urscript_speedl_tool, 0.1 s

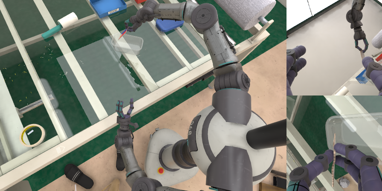R -17 664 622, -50 83 23, 83 54 -16, 0, tips 0 -5 96, 8 5 97, -8 4 97. L -12 665 247, 4 -56 83, 60 67 43, 60, tips 0 36 96, 8 -35 97, -8 -35 97. Camera 813, 8 92 38, 100 -8 0

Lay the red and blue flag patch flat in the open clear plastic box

speedl(in_tool([-0.005, 0.023, 0.052, 0.01, 0.08, 0.01]), a=5) # right
rq_move(255) # right
set_thumb([0.000, 0.000, 0.000]) # right
set_index([0.000, 0.000, 0.000]) # right
set_middle([0.000, 0.000, 0.000]) # right
speedl(in_tool([0.000, 0.000, 0.000, 0.00, 0.00, 0.00]), a=5) # left
rq_move(70) # left
set_thumb([0.000, 0.000, 0.000]) # left
set_index([0.000, 0.000, 0.000]) # left
set_middle([0.000, 0.000, 0.000]) # left
